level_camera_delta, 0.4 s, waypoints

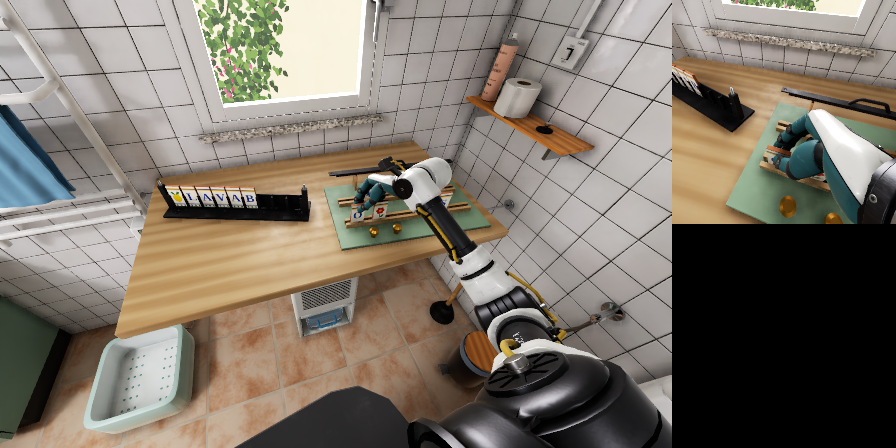R 77 490 551, -52 85 -11, -21 0 98, 5, tips 15 35 124, 24 55 126, 7 55 126, -10 40 66, -21 39 60. Base. Camera 570, 1 72 70, 100 -2 0

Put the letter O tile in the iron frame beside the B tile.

R500500500500500500495t501513495i499494498m499495497r500500497l500500497 B500500500
